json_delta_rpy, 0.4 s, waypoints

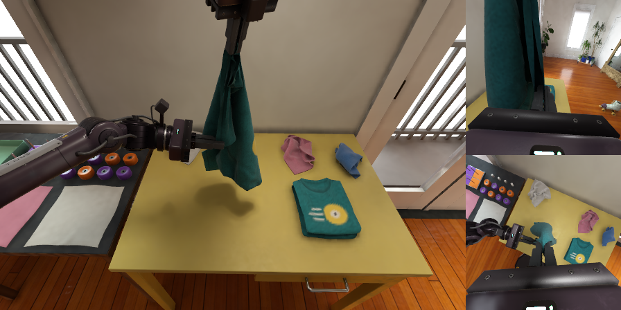R 601 0 1372, 30 16 -94, 48 -88 0, 5. L 566 36 1142, 7 -98 -21, -100 -7 0, 2. Base. Head 0 45. Camera 139 2 1532, 70 0 -71, 0 -100 0

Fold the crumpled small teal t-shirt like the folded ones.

{"right": {"position": {"x": 0.0, "y": -0.1, "z": 1.6}, "rotation": {"roll": 0.0, "pitch": -0.1, "yaw": -0.1}, "grip": 0.06}, "left": {"position": {"x": -0.3, "y": 0.1, "z": -1.3}, "rotation": {"roll": 0.3, "pitch": 0.1, "yaw": -0.1}, "grip": 0.00}, "base": {"forward": -0.1, "left": 0.0, "turn_left": 0.0}}
